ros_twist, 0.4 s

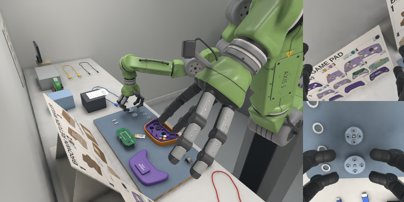R 560 -295 48, 0 0 -100, 94 35 0, 43, tips 18 -30 131, 18 29 131, -18 30 131, -18 -30 131. L 555 360 401, 64 12 -76, -16 -94 -29, 126, tips 18 74 147, 18 -74 147, -18 -74 147, -18 74 147. Base. Camera 654 596 622, -19 -84 -51, -98 22 0

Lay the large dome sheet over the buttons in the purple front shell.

right_twist: {linear: {x: 0.002, y: -0.002, z: -0.002}, angular: {x: 0.00, y: 0.01, z: 0.00}}
right_gripper: {position: 0.043}
right_thumb: {thumb_x: 0.000, thumb_y: 0.000, thumb_z: 0.000}
right_index: {index_x: 0.000, index_y: 0.000, index_z: 0.000}
right_middle: {middle_x: 0.000, middle_y: 0.000, middle_z: 0.000}
right_ring: {ring_x: 0.000, ring_y: 0.000, ring_z: 0.000}
left_twist: {linear: {x: 0.000, y: 0.000, z: 0.000}, angular: {x: 0.00, y: 0.00, z: 0.00}}
left_gripper: {position: 0.126}
left_thumb: {thumb_x: 0.000, thumb_y: 0.000, thumb_z: 0.000}
left_index: {index_x: 0.000, index_y: 0.000, index_z: 0.000}
left_middle: {middle_x: 0.000, middle_y: 0.000, middle_z: 0.000}
left_ring: {ring_x: 0.000, ring_y: 0.000, ring_z: 0.000}
cmd_vel: {linear: {x: 0.000, y: 0.000}, angular: {z: 0.000}}
